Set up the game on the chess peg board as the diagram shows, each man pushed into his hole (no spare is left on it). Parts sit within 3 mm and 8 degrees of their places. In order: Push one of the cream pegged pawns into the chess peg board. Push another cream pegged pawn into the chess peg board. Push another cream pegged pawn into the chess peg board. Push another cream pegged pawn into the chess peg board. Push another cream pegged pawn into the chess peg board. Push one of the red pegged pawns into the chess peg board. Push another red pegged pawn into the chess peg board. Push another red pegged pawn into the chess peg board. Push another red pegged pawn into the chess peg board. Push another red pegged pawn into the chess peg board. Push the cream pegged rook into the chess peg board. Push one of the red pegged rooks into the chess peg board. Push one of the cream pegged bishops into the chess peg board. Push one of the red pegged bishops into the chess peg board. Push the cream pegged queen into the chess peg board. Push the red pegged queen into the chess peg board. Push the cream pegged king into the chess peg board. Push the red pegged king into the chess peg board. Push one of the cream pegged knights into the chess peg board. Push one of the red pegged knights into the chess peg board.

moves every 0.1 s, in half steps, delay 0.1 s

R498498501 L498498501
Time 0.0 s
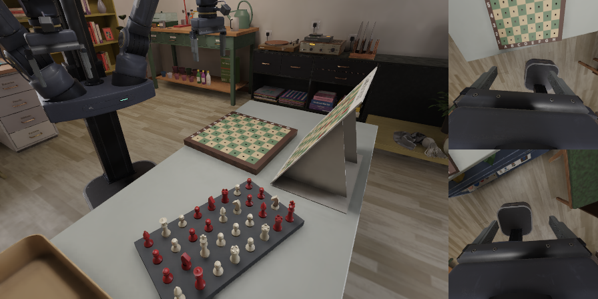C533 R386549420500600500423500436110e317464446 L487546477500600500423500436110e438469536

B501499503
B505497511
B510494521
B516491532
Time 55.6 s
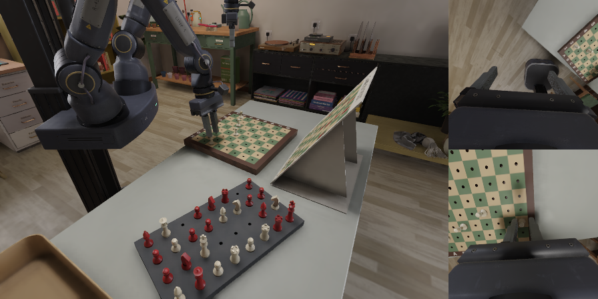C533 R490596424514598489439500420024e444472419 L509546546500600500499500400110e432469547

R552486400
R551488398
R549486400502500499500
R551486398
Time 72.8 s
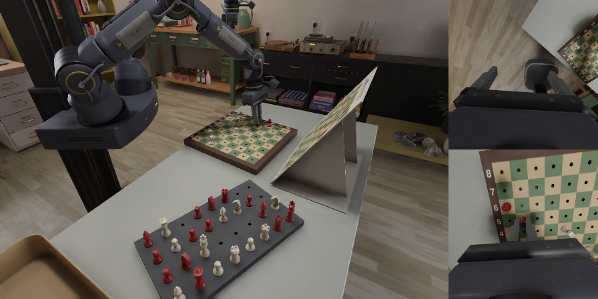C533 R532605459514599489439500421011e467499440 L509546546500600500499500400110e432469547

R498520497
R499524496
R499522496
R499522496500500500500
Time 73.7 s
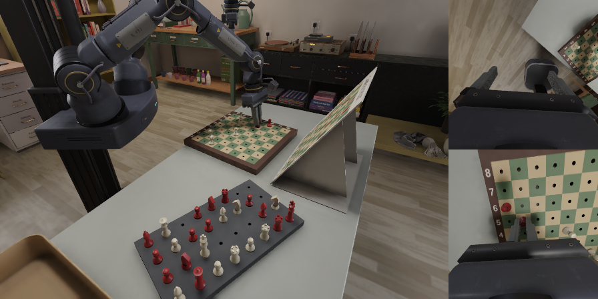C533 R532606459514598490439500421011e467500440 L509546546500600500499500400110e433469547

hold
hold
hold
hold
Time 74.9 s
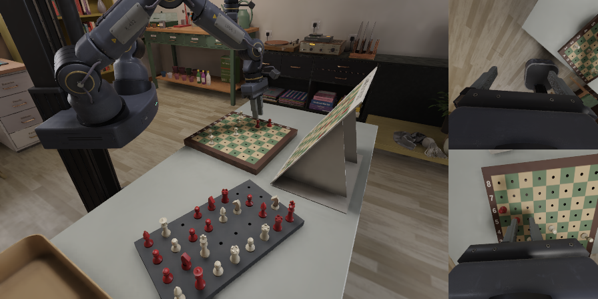C533 R530594448514598489439500420024e462490431 L509546546500600500499500400110e432469547

R482492393
R482494393
R482494393
R480494392
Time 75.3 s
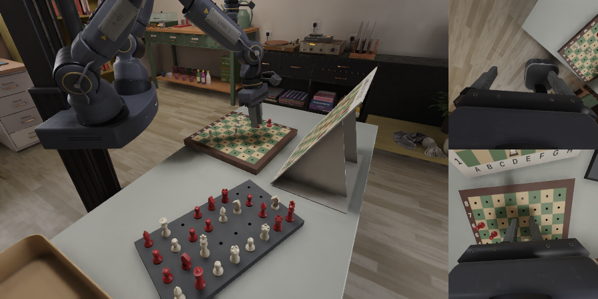C533 R527593428514598489439500420024e460485421 L509546546500600500499500400110e432469547

R482494393
R483494395
R482494393
R483494395
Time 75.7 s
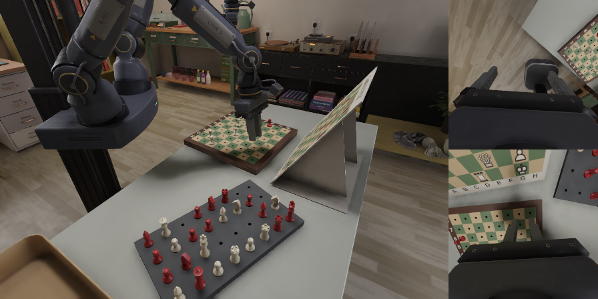C533 R523592405514598489439500420024e456482408 L509546546500600500499500400110e432469547

R481494396
R481494396
R482492393500500500500
R483494395
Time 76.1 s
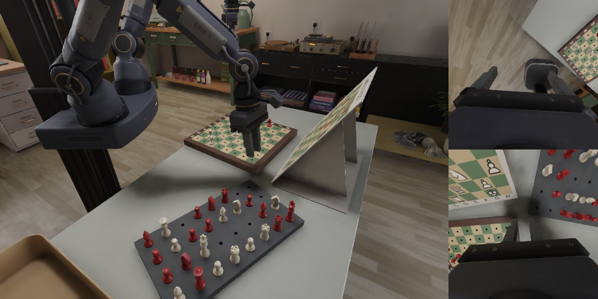C533 R520591382514598489439500420024e452482396 L509546546500600500499500400110e432469547

R481494396
R483500412
R487506426
R492516457
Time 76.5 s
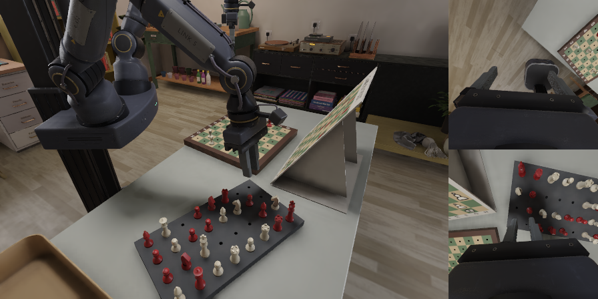C533 R516590362514598490439500420024e448484385 L509546546500600500499500400110e432469547

R495518482
R498514497
hold
hold
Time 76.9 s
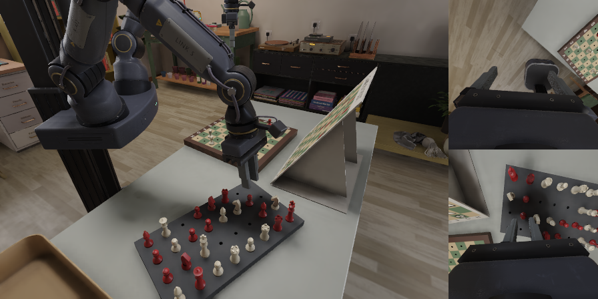C533 R515594358514598490440500420024e449486382 L509546546500600500499500400110e432469547

R498498501
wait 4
R500498503
hold
hold
hold
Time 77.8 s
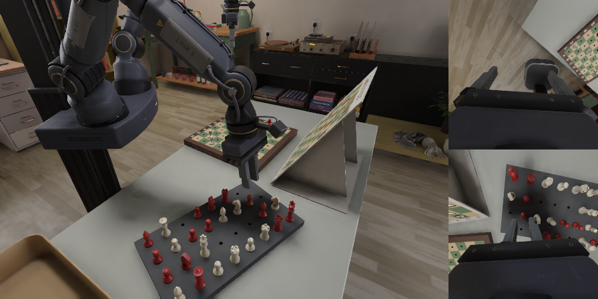C533 R516594358514598489439500420024e449486382 L509546546500600500499500400110e432469547

R498518501
R498538501
R498554501
R498556501
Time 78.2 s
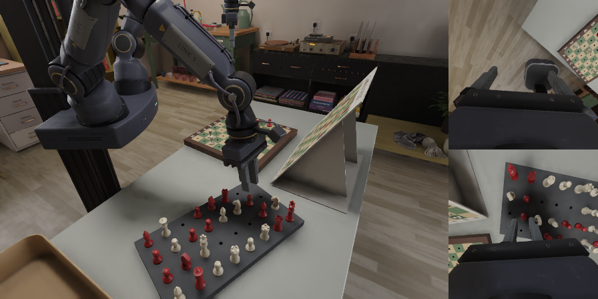C533 R516598358514598489439500420024e451488382 L509546546500600500499500400110e432469547

R498544501
R497528500
hold
hold
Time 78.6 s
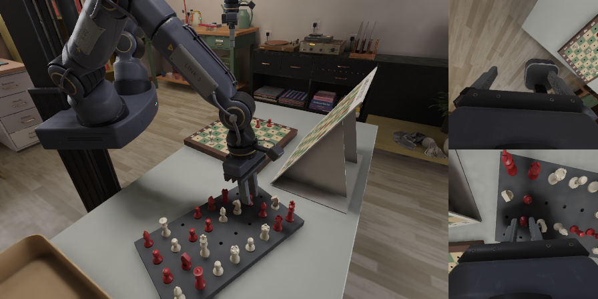C533 R516608358514598489439500420024e455494381 L509546546500600500499500400110e432469547

R498498501500500500476
hold
hold
hold
hold
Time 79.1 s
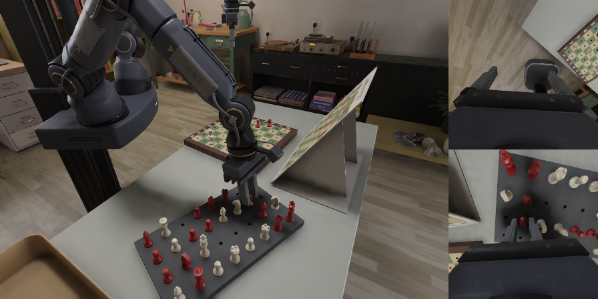C533 R516608358514598489439500420021e455494381 L509546546500600500499500400110e432469547

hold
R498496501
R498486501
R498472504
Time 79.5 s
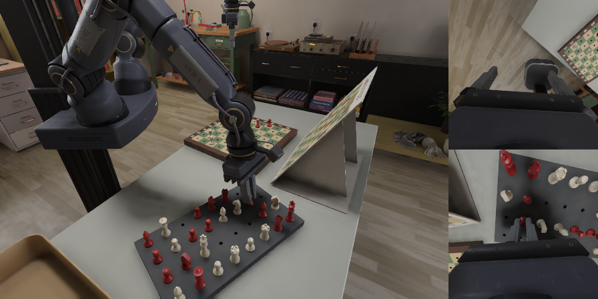C533 R516607358514598489439500420011e455493381 L509546546500600500499500400110e432469547

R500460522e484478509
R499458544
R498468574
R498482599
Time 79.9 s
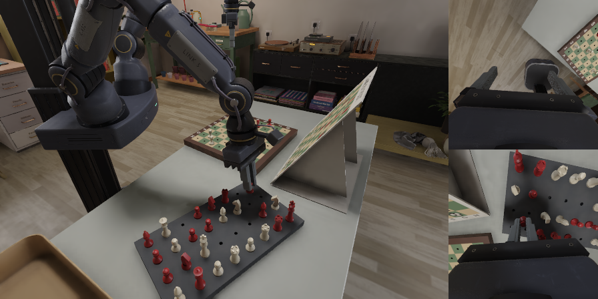C533 R516600364514598489439500420012e452489383 L509546546500600500499500400110e432469547

R498490609
R498492609
R498492609
R498492606
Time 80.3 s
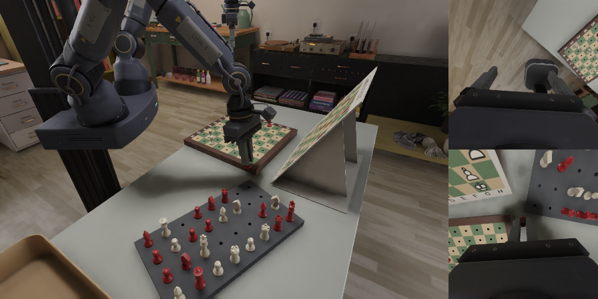C533 R516598391514598489439500420011e454483399 L509546546500600500499500400110e432469547

R500492605
R498492609
R500492608
R500492608
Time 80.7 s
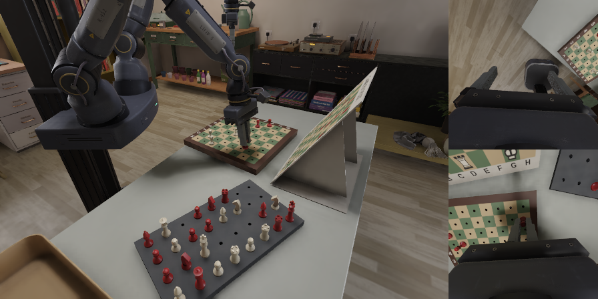C533 R516596414514598489439500421011e455481413 L509546546500600500499500400110e432469547

R498492606
R499494603
R498508582
R498520557
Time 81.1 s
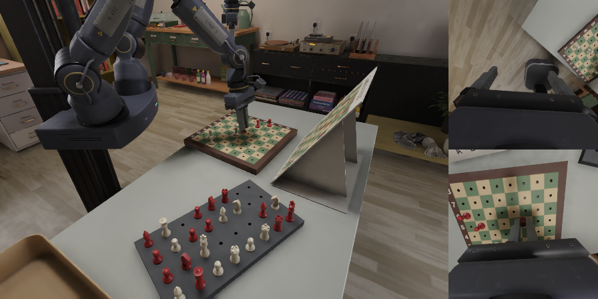C533 R516595433514598489439500420011e455481423 L509546546500600500499500400110e432469547

R499522527
R500518510
R499510498
hold
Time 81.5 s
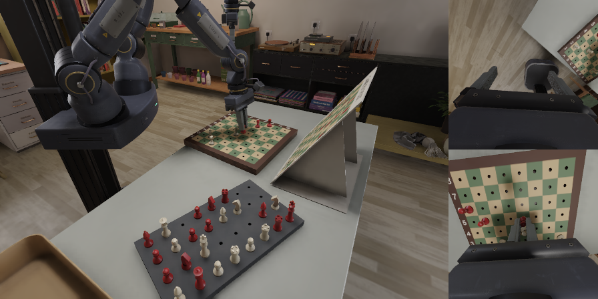C533 R516600439514598489439500420011e458484429 L509546546500600500499500400110e432469547

hold
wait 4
R498498497
hold
hold
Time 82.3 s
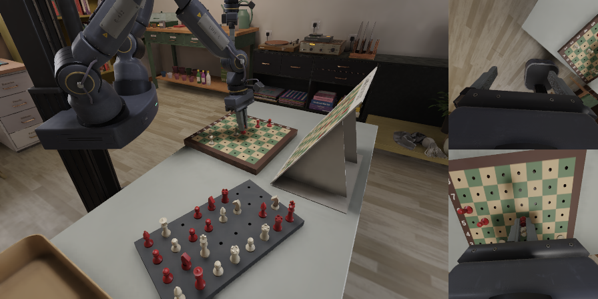C533 R516600438514598489439500420011e458484429 L509546546500600500499500400110e432469547

hold
R498508501
R500516503
R500520500
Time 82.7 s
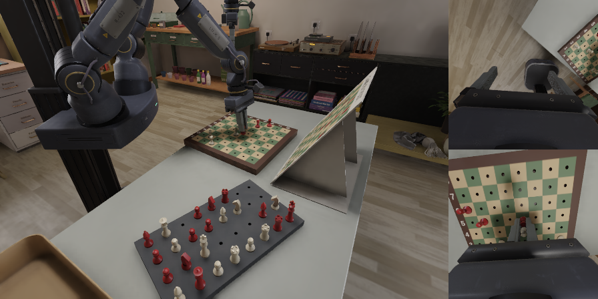C533 R516601439514598489439500420011e458484429 L509546546500600500499500400110e432469547

R499518498
R499518498
R499516498
R499520498
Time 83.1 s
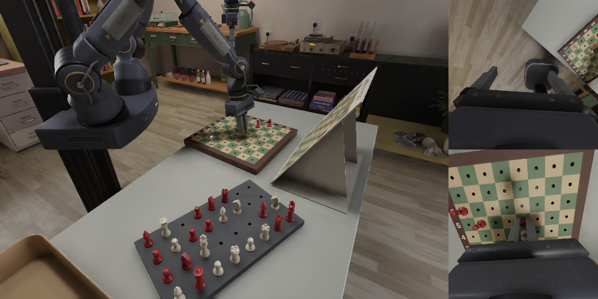C533 R517605439514598489439500420011e460487430 L509546546500600500499500400110e432469547

R499522498
R500524497
hold
hold
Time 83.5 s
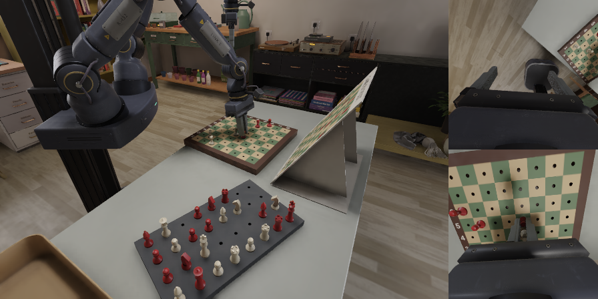C533 R517605439514598489439500420011e461488430 L508546546500600500499500400110e432469547

hold
R499514498
R497506500500500500513
R497504500
hold
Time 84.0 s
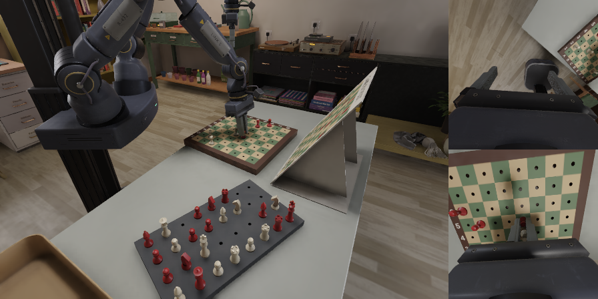C533 R517605439514598489439500420011e460487430 L509547546500600500499500400110e433469547

hold
R497496500
R497482500
R498468497e491484484
